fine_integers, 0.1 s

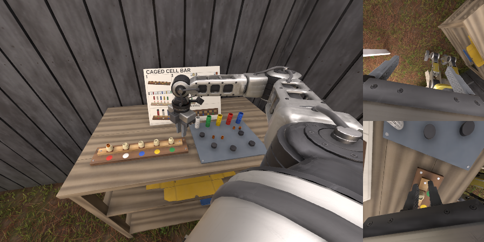R 381 -327 71, 0 0 -100, -100 3 0, 22. L 340 331 318, 0 0 -100, 0 -100 0, 110. Base. Head -44 38. Camera 102 -60 437, 57 -54 -62, -69 -72 0
38091,-32701,7064,-21856,22543,-62,2211,33994,33101,31847,31404,0,-6,11000,0,0,0,-7661,6691

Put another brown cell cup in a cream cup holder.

35274,-37066,6469,-21887,22574,-40,2211,33994,33099,31845,31411,0,-2,11000,-13,0,-1,-7636,6690
